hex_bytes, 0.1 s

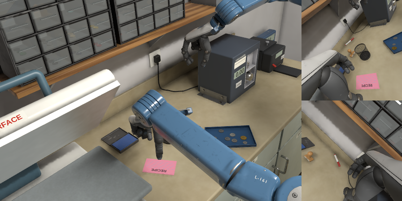R 156 593 1213, -2 100 4, -82 -4 57, 43, tips 22 34 177, 34 99 178, 9 99 178, -14 58 94, -30 55 84. L -46 707 795, 1 100 -1, 20 -1 -98, 84, tips 21 -14 177, 34 -119 178, 9 -119 178, -14 -57 93, -30 -55 85. Camera 861, -5 54 84, 100 9 0

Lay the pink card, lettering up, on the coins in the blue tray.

83185C8558107FE849AC98008008008008008008008008008008008008008008008137A788881F8048E260F800800800800800800800800800800800800800800800
